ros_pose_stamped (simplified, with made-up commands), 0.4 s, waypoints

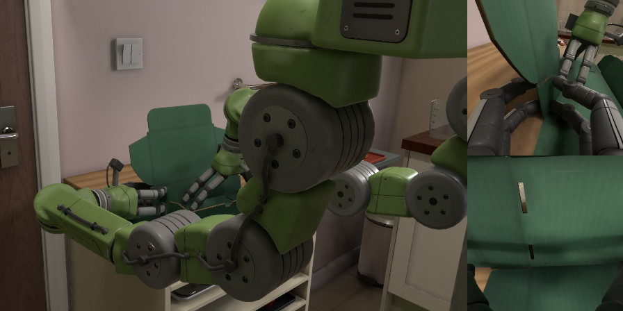R 620 -77 871, 21 1 -98, -4 100 1, 126, tips 18 -101 127, 18 102 128, -18 102 129, -18 -102 129. L 644 92 908, 26 -95 -17, -96 -27 6, 14, tips 19 16 145, 18 -14 145, -18 -12 144, -18 13 144. Base. Camera -285 562 1327, 77 -57 -29, -58 -81 5
right_pose: {position: {x: 0.6202, y: -0.0769, z: 0.8711}, orientation: {x: -0.020, y: 0.994, z: 0.005, w: 0.107}}
right_gripper: {position: 0.1261}
right_thumb: {thumb_x: 0.0183, thumb_y: -0.1015, thumb_z: 0.1267}
right_index: {index_x: 0.0184, index_y: 0.1022, index_z: 0.1285}
right_middle: {middle_x: -0.0184, middle_y: 0.1024, middle_z: 0.1288}
right_ring: {ring_x: -0.0184, ring_y: -0.1021, ring_z: 0.1288}
left_pose: {position: {x: 0.6440, y: 0.0917, z: 0.9082}, orientation: {x: 0.623, y: -0.445, z: 0.498, w: 0.407}}
left_gripper: {position: 0.0141}
left_thumb: {thumb_x: 0.0186, thumb_y: 0.0161, thumb_z: 0.1449}
left_index: {index_x: 0.0184, index_y: -0.0140, index_z: 0.1446}
left_middle: {middle_x: -0.0184, middle_y: -0.0124, middle_z: 0.1441}
left_ring: {ring_x: -0.0184, ring_y: 0.0130, ring_z: 0.1437}
base: {forward: 0.0000, left: 0.0000, turn_left: 0.000}

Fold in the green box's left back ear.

right_pose: {position: {x: 0.6198, y: -0.0770, z: 0.8536}, orientation: {x: -0.021, y: 0.994, z: 0.004, w: 0.106}}
right_thumb: {thumb_x: 0.0178, thumb_y: -0.0993, thumb_z: 0.1278}
right_index: {index_x: 0.0184, index_y: 0.1013, index_z: 0.1292}
right_middle: {middle_x: -0.0184, middle_y: 0.1028, middle_z: 0.1283}
right_ring: {ring_x: -0.0184, ring_y: -0.1023, ring_z: 0.1286}
left_pose: {position: {x: 0.6396, y: 0.0874, z: 0.9066}, orientation: {x: 0.609, y: -0.466, z: 0.510, w: 0.390}}
left_gripper: {position: 0.0143}
left_thumb: {thumb_x: 0.0186, thumb_y: 0.0181, thumb_z: 0.1468}
left_index: {index_x: 0.0184, index_y: -0.0187, index_z: 0.1471}
left_middle: {middle_x: -0.0184, middle_y: -0.0190, middle_z: 0.1471}
left_ring: {ring_x: -0.0184, ring_y: 0.0188, ring_z: 0.1469}
base: {forward: 0.0000, left: -0.0001, turn_left: 0.000}
